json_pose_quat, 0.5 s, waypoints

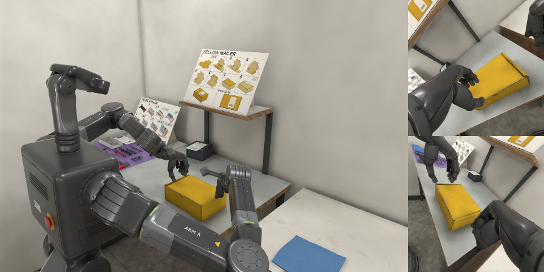R 442 -176 135, -1 33 -94, 75 63 21, 0, tips 21 44 81, 17 48 124, 6 44 74, -10 40 67, -22 39 60. L 420 16 160, 11 0 -99, -99 0 -11, 39, tips 15 -20 125, 21 -74 125, 4 -75 125, -12 -75 121, -27 -77 109. Base. Camera -276 -806 720, 67 66 -34, 70 -72 0
{"right": {"position": [0.442, -0.176, 0.135], "rotation": [0.074, -0.406, -0.899, -0.149], "gripper": 0.000, "thumb": [0.021, 0.044, 0.081], "index": [0.017, 0.048, 0.124], "middle": [0.006, 0.044, 0.074], "ring": [-0.010, 0.040, 0.067], "little": [-0.022, 0.039, 0.060]}, "left": {"position": [0.420, 0.016, 0.160], "rotation": [0.039, -0.705, 0.707, -0.036], "gripper": 0.039, "thumb": [0.015, -0.020, 0.125], "index": [0.021, -0.074, 0.125], "middle": [0.004, -0.075, 0.125], "ring": [-0.012, -0.075, 0.121], "little": [-0.027, -0.077, 0.109]}, "base": [0.000, 0.000, 0.000]}

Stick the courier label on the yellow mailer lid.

{"right": {"position": [0.442, -0.175, 0.135], "thumb": [0.022, 0.043, 0.081], "index": [0.017, 0.047, 0.125]}, "left": {"position": [0.460, 0.053, 0.150], "rotation": [0.078, -0.710, 0.696, -0.070], "gripper": 0.025, "thumb": [0.015, -0.027, 0.125], "index": [0.021, -0.067, 0.125], "middle": [0.004, -0.068, 0.125], "ring": [-0.012, -0.066, 0.121], "little": [-0.027, -0.069, 0.109]}}
